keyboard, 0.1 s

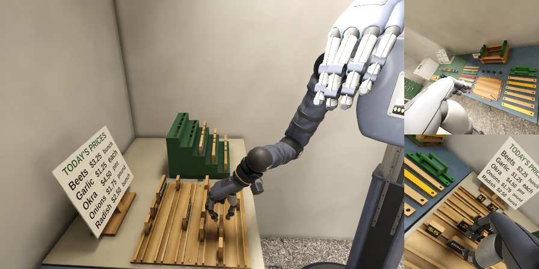R 44 551 598, -1 100 0, -100 -1 7, 22, tips 15 28 125, 24 65 126, 6 65 126, -10 40 66, -21 39 60. L 202 97 362, 0 100 0, 72 0 69, 96, tips 15 12 123, 21 -106 124, 4 -106 125, -13 -107 122, -28 -104 102. Base. Camera 633, -1 41 91, 100 3 0

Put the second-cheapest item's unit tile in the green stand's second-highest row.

R> f2
